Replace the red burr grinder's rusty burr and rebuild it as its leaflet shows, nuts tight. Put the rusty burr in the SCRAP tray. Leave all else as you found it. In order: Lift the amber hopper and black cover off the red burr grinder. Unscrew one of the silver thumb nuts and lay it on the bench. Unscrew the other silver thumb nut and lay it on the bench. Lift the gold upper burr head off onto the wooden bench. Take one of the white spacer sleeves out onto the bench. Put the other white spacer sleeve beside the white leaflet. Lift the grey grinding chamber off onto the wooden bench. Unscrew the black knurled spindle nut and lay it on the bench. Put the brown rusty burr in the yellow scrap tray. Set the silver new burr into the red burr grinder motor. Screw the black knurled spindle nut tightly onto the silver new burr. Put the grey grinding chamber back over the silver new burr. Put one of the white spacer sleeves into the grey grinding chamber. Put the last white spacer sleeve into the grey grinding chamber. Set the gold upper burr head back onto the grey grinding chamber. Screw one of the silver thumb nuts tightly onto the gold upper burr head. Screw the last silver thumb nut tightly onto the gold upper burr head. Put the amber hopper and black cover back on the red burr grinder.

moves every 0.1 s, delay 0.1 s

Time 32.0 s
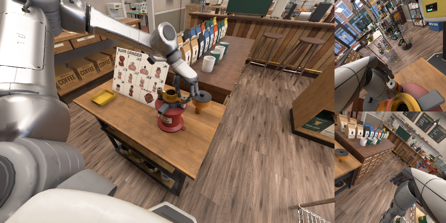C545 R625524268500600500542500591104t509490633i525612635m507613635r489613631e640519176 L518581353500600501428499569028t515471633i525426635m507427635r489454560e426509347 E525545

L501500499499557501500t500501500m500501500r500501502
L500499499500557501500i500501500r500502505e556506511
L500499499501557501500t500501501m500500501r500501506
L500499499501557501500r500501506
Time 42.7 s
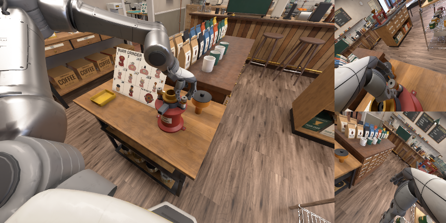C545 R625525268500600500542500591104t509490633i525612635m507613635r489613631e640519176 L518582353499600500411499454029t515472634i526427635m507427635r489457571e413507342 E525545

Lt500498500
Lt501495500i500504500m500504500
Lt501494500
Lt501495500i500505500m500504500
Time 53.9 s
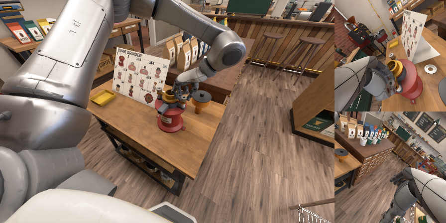C545 R625525268500600500542500591104t509490633i525612635m507613635r489613631e639519176 L519582353500600501599500488016t516465634i526433635m507432635r489453560e467499345 E525545

L498499500499443500500t502468486
L498499500500443499500t502468486e483513509
L498499499500443499500t502468486
L498499499499443499500t502468486
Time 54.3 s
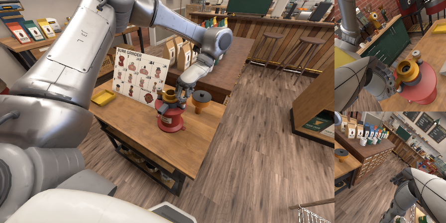C545 R625524268500600500542500591104t509490633i525612635m507613635r489613631e640519176 L519582353499600501566500575016t516465634i526433635m507433635r489453560e460505349 E525545

L498499500499443498500t502468486
L498499499500442499500t502468486
L498499499500442499500t502468486i497517493
L498499499500443498500t502468486
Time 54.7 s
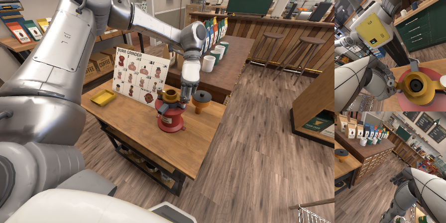C545 R625524268500600500542500591104t509490633i525612635m507613635r489613631e640519176 L518582353498600501485499599016t516465634i526433635m507433634r489453560e441506349 E525545

L498499499500443498500t502468486
L498499499500442498500t502468486m499515494e455485481
L498499499500443498500t502468486e461485480
L498499499501452498500t502468487e470489483
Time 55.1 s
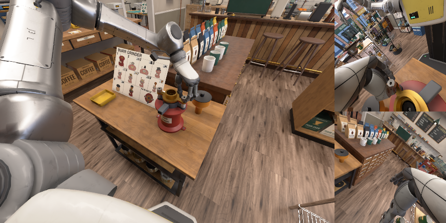C545 R625524268500600500542500591104t509490633i525612635m507613635r489613631e640519176 L518582353498600500421499561016t516465634i526433635m506433634r489453560e426502344 E525545

L499498499501463498500t502468487e483492488
L499498499500479499500t501468486
L499499499500493499500t501468486
Lt501468486
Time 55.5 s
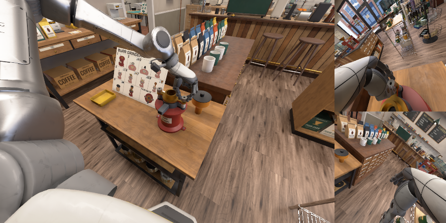C545 R625525268500600500542500591104t509490633i525612635m507613635r489613631e640519176 L518582353500600500401500510016t516465634i526433635m506433635r489453560e418497338 E525545

Lt501468486
Lt501474490i497514495m500512495
Lt500490497i499505498m500505498
Lt500501500i500499500m500499500
L499499500500501500500
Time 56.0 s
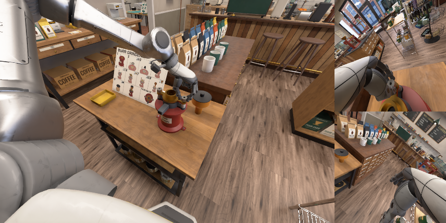C545 R625525268500600500542500591104t509490633i525612635m507613635r489613631e640519176 L518582352500600500400500510018t516467634i526432635m506432635r489453560e417497338 E525545

L499499500500502500500
L499497499500512500500t500500499i500499500m500499500
L499496499500525500500t500502500i500498500m500498500
L499496501500540500500t499503500i500496500m500496500
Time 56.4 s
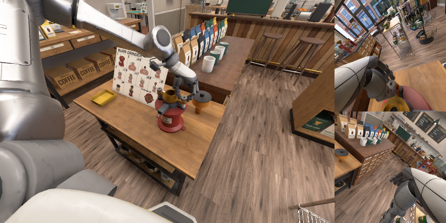C545 R625525268500600500542500591104t509490633i525612635m507613635r489613631e640519176 L518581353500600500403500523021t516468634i526431635m506430635r489453560e417499339 E525545

L499496501500551500500t499503500i500497500
L500498500500556500500i500499500r500501502
L501499499500558501500r500502505
L501500499500558501500i499500500m501500500r500501506e556509515
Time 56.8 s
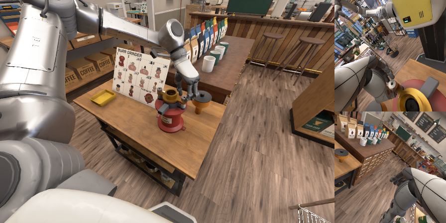C545 R625525268500600500542500591104t509490633i525612635m507613635r489613631e640519176 L518580353501600501445500584028t515471634i526428635m506427635r489454561e427509347 E525545

L500500499500558501500r500501506
L500499499500558502500i500499500r500501505
L500499499500557502500r500502504
L500499498501557501500r500501503e545497498
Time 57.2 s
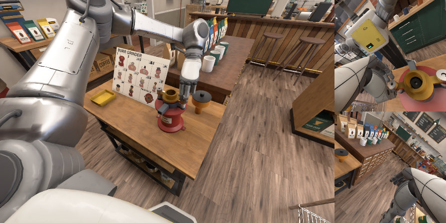C545 R625525268500600500542500591104t509490633i525612635m507613635r489613631e640519176 L519580353502600500529500596028t515471634i526428635m507427635r489456569e448512352 E525545

L500499498501558501500e539488493
L500499498502557501500e537471484
L499499499502557501500e529466480
L498498499502558501500
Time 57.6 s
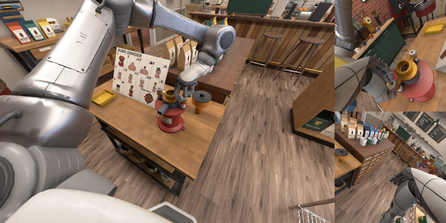C545 R625525268500600500542500591104t509490633i525612635m507613635r489613631e640519176 L519580353502600499595499530028t515471634i526427635m507427635r489456571e466502347 E525545

L498498499501558501500e505481489
L498499500501557501500
L498499499501557500500
L498499499501557500500e477486494
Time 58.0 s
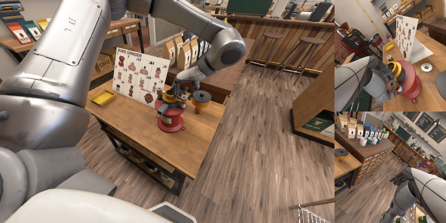C545 R625525268500600500542500591104t509490633i525612635m507613635r489613631e640519176 L519580353500600499590499456028t515471634i526427635m507427635r489456571e465497344 E525545

L498499499501558500500
L499498498501558499500
L498498499501557499500
L497499500501557499500
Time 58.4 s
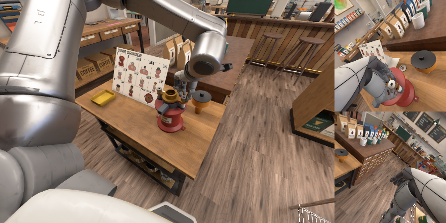C545 R625525268499600500542500591104t509490633i525612635m507613635r489613631e640519176 L519580352499600499524499403028t515471634i526427635m507427635r489456571e451492343 E525545

L498500499500557499500
L498499499500557499500
L497499499500555498500
L497501500500548498500e457523496
